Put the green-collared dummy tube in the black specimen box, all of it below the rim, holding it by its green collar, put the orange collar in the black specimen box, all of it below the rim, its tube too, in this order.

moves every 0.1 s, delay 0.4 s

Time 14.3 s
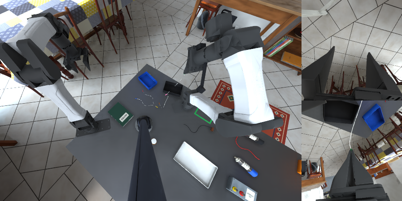C567 R544603337469581549406483470002 L395628354501600501404501474075

hold
hold
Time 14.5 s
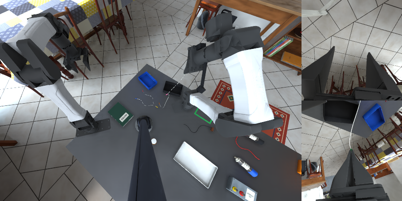C567 R544603337469581549406483470002 L395628354501600501404501474075

hold
hold
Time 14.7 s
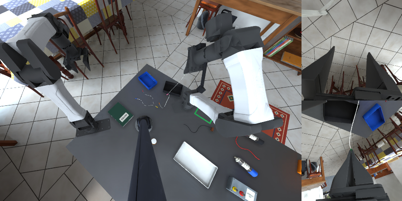C567 R544603337469581549406483470002 L395628354501600501404501474075

hold
hold
